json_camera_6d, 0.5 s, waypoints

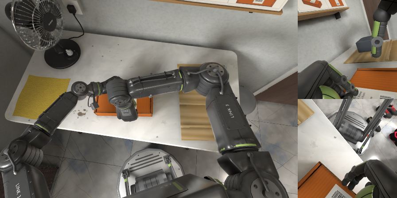R -69 30 697, -1 -25 97, 11 96 25, 34, tips 15 23 125, 24 72 126, 6 72 126, -10 41 65, -22 39 60. L -104 -31 785, 52 33 79, -70 69 17, 0, tips 16 -45 118, 27 -50 125, 3 -43 124, -10 -41 60, -22 -41 55. Base. Camera 809, 1 -35 -94
{"right": {"position": [-0.069, 0.030, 0.697], "rotation": [0.994, -0.107, -0.013, 0.107, 0.963, 0.245], "gripper": 0.034, "thumb": [0.015, 0.023, 0.125], "index": [0.024, 0.072, 0.126], "middle": [0.006, 0.072, 0.126], "ring": [-0.010, 0.041, 0.065], "little": [-0.022, 0.039, 0.060]}, "left": {"position": [-0.104, -0.031, 0.785], "rotation": [0.488, 0.643, -0.591, -0.702, 0.691, 0.172], "gripper": 0.000, "thumb": [0.016, -0.045, 0.118], "index": [0.027, -0.050, 0.125], "middle": [0.003, -0.043, 0.124], "ring": [-0.010, -0.041, 0.060], "little": [-0.022, -0.041, 0.055]}, "base": [0.000, 0.000, 0.000]}

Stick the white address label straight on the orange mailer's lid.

{"right": {"position": [0.033, 0.033, 0.674], "rotation": [0.994, -0.106, -0.013, 0.106, 0.964, 0.244], "gripper": 0.073, "thumb": [0.015, 0.003, 0.125], "index": [0.024, 0.091, 0.125], "middle": [0.006, 0.091, 0.126], "ring": [-0.010, 0.041, 0.066], "little": [-0.021, 0.039, 0.060]}, "left": {"position": [-0.100, 0.005, 0.785], "rotation": [0.487, 0.637, -0.598, -0.701, 0.693, 0.167], "gripper": 0.000, "thumb": [0.022, -0.086, 0.090], "index": [0.018, -0.026, 0.112], "middle": [0.001, -0.025, 0.108], "ring": [-0.010, -0.041, 0.059], "little": [-0.021, -0.041, 0.054]}, "base": [0.000, 0.000, 0.000]}
